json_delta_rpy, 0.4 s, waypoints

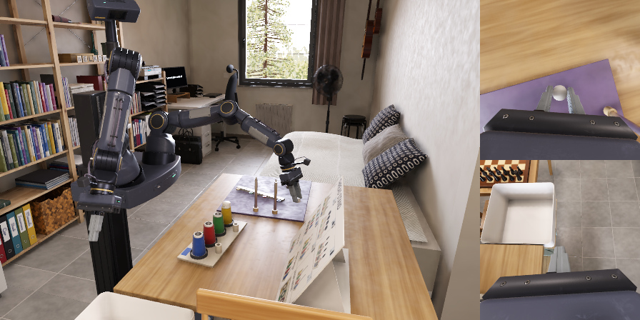R 227 -543 955, 6 -53 -85, -99 -10 0, 0. L 734 92 865, 32 -12 -94, -34 -94 0, 29. Base. Camera 865 -1249 1465, -26 91 -31, 96 28 0

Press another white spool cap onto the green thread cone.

{"right": {"position": {"x": -0.2, "y": 0.1, "z": 0.1}}, "left": {"position": {"x": -11.6, "y": -46.8, "z": 67.5}, "rotation": {"roll": 0.0, "pitch": 0.1, "yaw": -0.1}, "grip": 0.16}, "base": {"forward": 0.0, "left": 0.1, "turn_left": 0.0}}
